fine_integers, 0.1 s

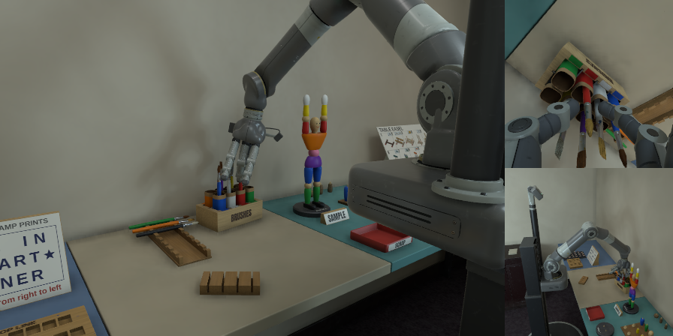R 678 117 162, 10 16 -98, -82 58 1, 25, tips 0 -25 176, 30 122 159, 0 23 178, -30 122 159. Base. Camera -312 593 403, 87 -45 -20, -46 -89 0
67821,11665,16190,-13668,26406,1424,2457,0,-2502,17587,3034,12236,15915,0,2285,17816,-3034,12235,15913,0,0,0

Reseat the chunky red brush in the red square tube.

67803,11653,16224,-13659,26408,1422,1920,0,-2102,17587,3034,12493,15711,0,1886,17816,-3034,12436,15713,-3,1,4
